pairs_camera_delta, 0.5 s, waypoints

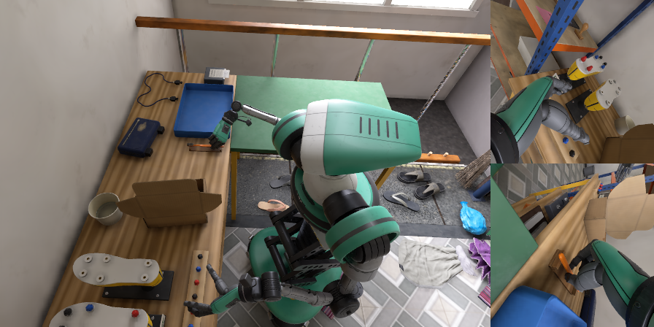R -159 -88 1412, -66 45 60, -1 79 -61, 0, tips 15 36 124, 16 58 125, 7 43 71, -10 40 63, -21 39 57. L -138 365 868, -78 -26 58, 50 -81 31, 96, tips 15 12 123, 21 -106 124, 4 -106 125, -13 -107 122, -28 -104 102. Base. Camera 1094, 3 -61 -79

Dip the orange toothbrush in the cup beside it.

R: position x=+1 y=-19 z=-24 thumb thumb_x=+2 thumb_y=+13 thumb_z=-4 index index_x=+2 index_y=-12 index_z=-5 middle middle_x=+0 middle_y=+0 middle_z=-5 ring ring_x=+0 ring_y=+0 ring_z=-5 little little_x=+0 little_y=+1 little_z=-4 | base forward=+0 left=+0 turn_left=+0.0
